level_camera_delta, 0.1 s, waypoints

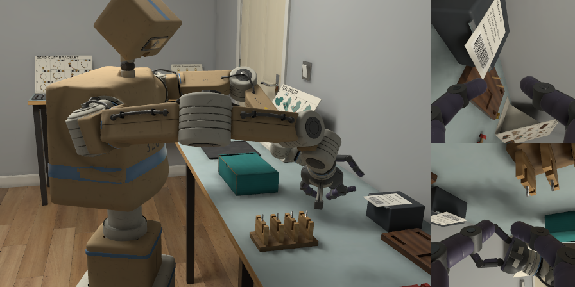R 269 419 1028, 22 69 69, -95 0 31, 15, tips 0 -16 146, 0 15 147. L 412 457 1230, 88 34 -33, 35 -93 -3, 32, tips 0 25 146, 0 -24 147. Base. Camera 589, 0 27 96, 100 -2 0

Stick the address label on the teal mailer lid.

R500500501499499500501t500500500i500500500 L503515493499499502498t500498499i500504499 B500500500
